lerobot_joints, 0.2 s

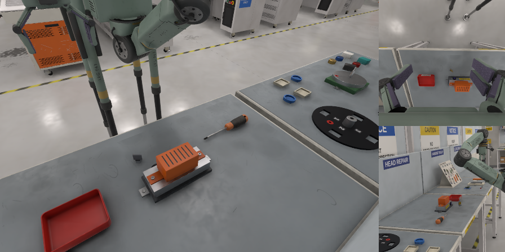R joints -20 120 50 110 45 110 71, 431 -240 306, 0 0 -100, 0 100 0, 120. Torso joints 603. Base. Camera 1000 -266 499, -60 44 -67, 56 83 4
{"j1.pos": -20.4, "j2.pos": 120.3, "j3.pos": 50.2, "j4.pos": 109.9, "j5.pos": 45.0, "j6.pos": 110.3, "j7.pos": 70.8, "grip.pos": 100, "t1.pos": 603.2, "forward.pos": 0.0, "left.pos": 0.0, "turn_left.pos": 0.0}

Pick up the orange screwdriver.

{"j1.pos": -21.4, "j2.pos": 119.8, "j3.pos": 49.6, "j4.pos": 110.4, "j5.pos": 45.0, "j6.pos": 110.7, "j7.pos": 71.1, "grip.pos": 100, "t1.pos": 603.1, "forward.pos": 0.2, "left.pos": 0.0, "turn_left.pos": 0.0}
